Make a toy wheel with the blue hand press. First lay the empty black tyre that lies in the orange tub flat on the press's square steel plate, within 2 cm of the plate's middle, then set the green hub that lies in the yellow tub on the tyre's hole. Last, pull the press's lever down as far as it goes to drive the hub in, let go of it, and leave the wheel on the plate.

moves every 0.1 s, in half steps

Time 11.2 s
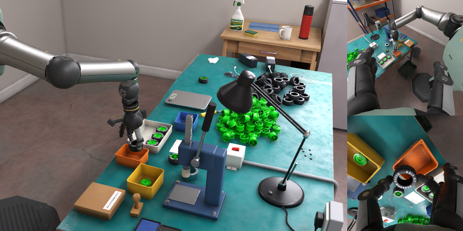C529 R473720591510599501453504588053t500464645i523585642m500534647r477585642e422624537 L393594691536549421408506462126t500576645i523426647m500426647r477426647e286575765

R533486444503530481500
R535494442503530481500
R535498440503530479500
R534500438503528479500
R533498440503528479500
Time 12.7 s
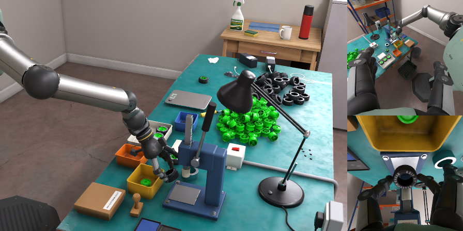C529 R506723547553583483528501596053t500464645i523585642m500534647r477585642e411627524 L393594691536549421408506462126t500576645i523426647m500426647r477426647e286575765

R531518491501506494500
R517512493499504496500
R506504497
hold
hold
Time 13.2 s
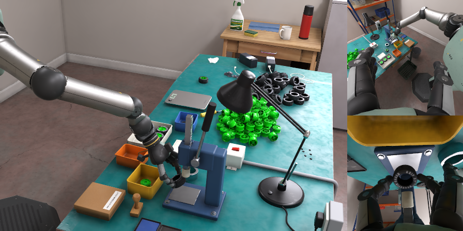C529 R512726546554582482532500595053t500464645i523585642m500534647r477585642e414629528 L393594691536549421408506462126t500576645i523426647m500426647r477426647e286575765

hold
R502504500
R506514499
R510524498
R513528496
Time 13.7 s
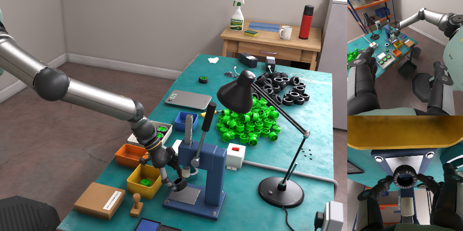C529 R513730545554582481532501595053t500464645i523585642m500534647r477585642e416631530 L393594691536549421408506462126t500576645i523426647m500426647r477426647e286575765

R513520496
R512512498500498498500
R510508498
R510508496
R510510496
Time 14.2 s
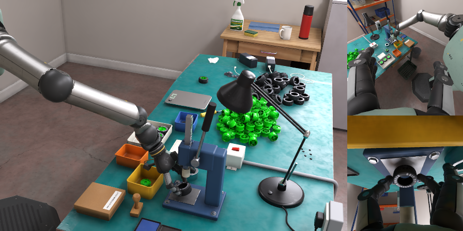C529 R518734544555582482531500595053t500464645i523585642m500534647r477585642e418633533 L393594691536549421408506462126t500576645i523426647m500426647r477426647e286575765

R508510497
R506508499
R504504497
hold
hold
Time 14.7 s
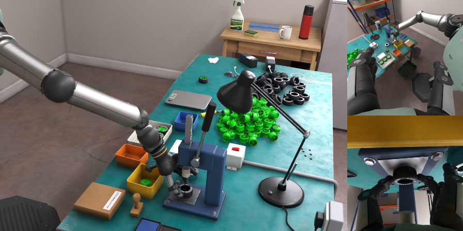C529 R519736544555582482531500595052t500464645i523585642m500534647r477585642e419635535 L393594691536549421408506462126t500576645i523426647m500426647r477426647e286575765

hold
R498500498
R496498499
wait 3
Rt500502500m500496500
Rt500501500m500499500
Rt500499500m500501500
Rt500499500
Rt500498500m500501500
Rt500498500
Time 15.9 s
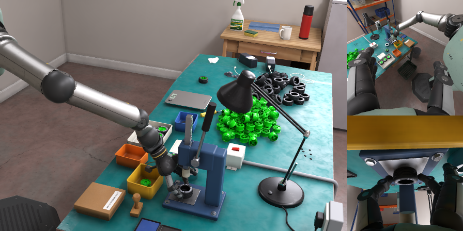C529 R519736544555582482531500595056t500463645i523585642m500536647r477585642e419635535 L393594691536549421408506462126t500576645i523426647m500426647r477426647e286575765

R498496500t500495500i500501499m500505500r500501499
Rt500495500i500509494r500509494
Ri500513492r500513492
Ri500512492r500512492
Ri500509493r500509493
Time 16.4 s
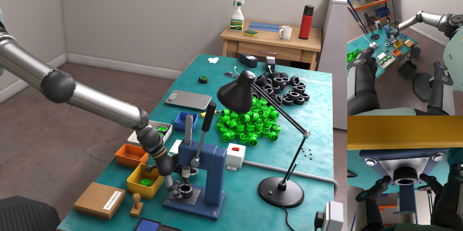C529 R519736544555582482531500595065t500458645i523597634m500540647r477597634e419635535 L393594691536549421408506462126t500576645i523426647m500426647r477426647e286575765

R498496500
R498494500i500503497r500503497
Ri500502498r500502498
R496490501
R492486503
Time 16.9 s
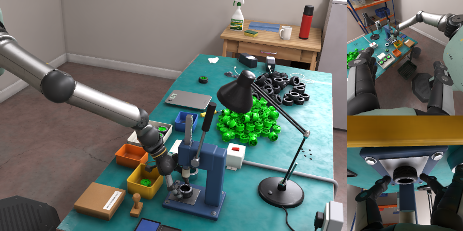C529 R519735544555582482531500595065t500458645i523602630m500541647r477602630e419634535 L393594691536549421408506462126t500576645i523426647m500426647r477426647e286575765

R481476505500500502500
R465464510
R450456516503500506500
R437456523504500510500
R431466524505498515500
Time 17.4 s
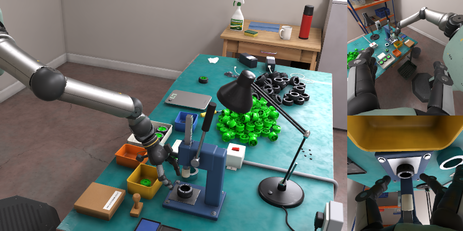C529 R508727547552584483531500595065t500458645i523602629m500541647r477602629e413629526 L393594691536549421408506462126t500576645i523426647m500426647r477426647e286575765

R431478525508498523500
R433488525509496531500
R437494526510496535500
R443500526510498535500e517488515
R447504523509496533500e522492521
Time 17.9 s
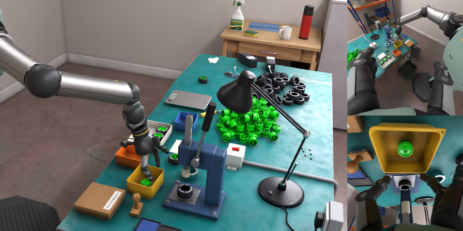C529 R492724553531595491528500596065t500458645i523602629m500541647r477602629e412625525 L393594691536549421408506462126t500576645i523426647m500426647r477426647e286575765

R460504519507496527500e520500521
R473508510505498519500
R487506504504500510500
hold
hold
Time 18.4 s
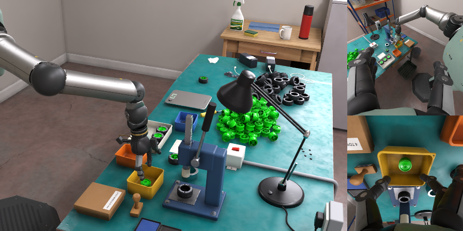C529 R485726557514599496526500597065t500458645i523602629m500541647r477602629e415625527 L393594691536549421408506462126t500576645i523426647m500426647r477426647e286575765

hold
R500506500501500506500t500502500m500498500
R502514500502500510500t500505500m500495500
R502524500501500508500t500509500m500491500
R500532500501500506500t500505500m500495500
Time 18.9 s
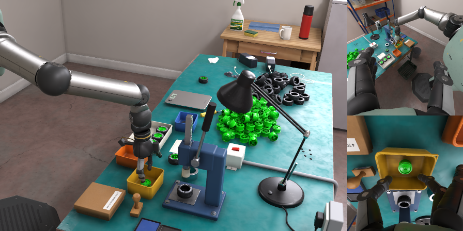C529 R485730556508600497526500597054t500463645i523602629m500535647r477602629e417627531 L393594691536549421408506462126t500576645i523426647m500426647r477426647e286575765

R498538500t500505500m500495500
R498538500t500501500m500499500
R498532500t500508499i500498502m500486497r500498502
R496526501t500501500i500501500m500498500r500501500
R498518500t500503500m500496500
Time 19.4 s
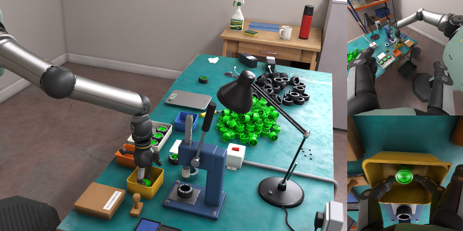C529 R485740557507600498526500597041t500468645i523603629m500527646r477603629e420631534 L393594691536549421408506462126t500576645i523426647m500426647r477426647e286575765

R498510500m500504501
R496506499t500500501
Rm500505501
R498504498m500506501
Rt500498500
Rt500502500m500499500
Rt500506500m500495500
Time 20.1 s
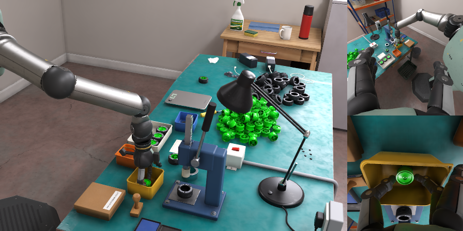C529 R485740557507600497526501597039t500471645i523601630m500527647r477601630e420632535 L393594691536549421408506462126t500576645i523426647m500426647r477426647e286575765

Rm500494500
Rt500506500m500494500
Rt500502499i500501499m500496499r500501499
Rt500504498i500499501m500492497r500499501
Ri500496504r500496504
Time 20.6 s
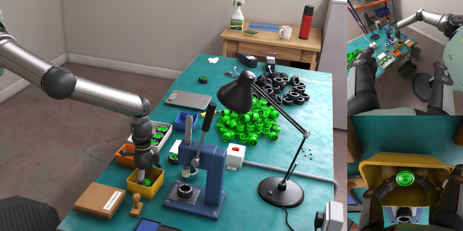C529 R485741556507600498526501597030t500475645i523600631m500523646r477600631e420632535 L393594691536549421408506462126t500576645i523426647m500426647r477426647e286575765

Rt500506499i500494505m500491498r500494505
Ri500494505m500492498r500494504
Rr500496503
Ri500497502r500496503
R498496498i500497502r500494504
R498490498r500496503
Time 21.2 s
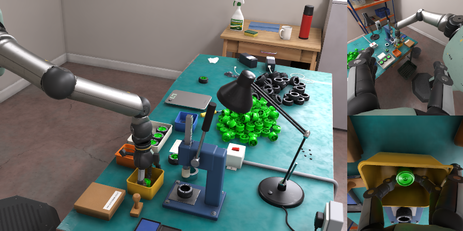C529 R485741556507600498526500597030t500476645i523594637m500523647r477592638e420632535 L393594691536549421408506462126t500576645i523426647m500426647r477426647e286575765

R498478500i500496503
R498460502i500496503r500498501
R498444500i500497502r500500499
R502434498i500500499r500500499
R510434496499500496500i500501499r500497501
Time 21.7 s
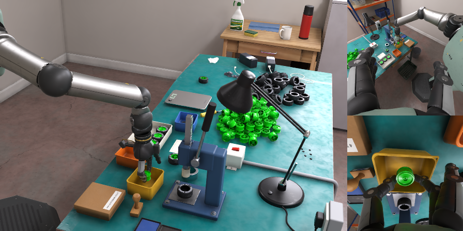C529 R486729556507600498526500597030t500476645i523589640m500523647r477589639e418627532 L393594691536549421408506462126t500576645i523426647m500426647r477426647e286575765

R523442490496502488500i500498501r500496503
R534452484495502483500i500495503
R536468484492502475500
R534484484491502471500
R530492485491504469500i500498501r500501499
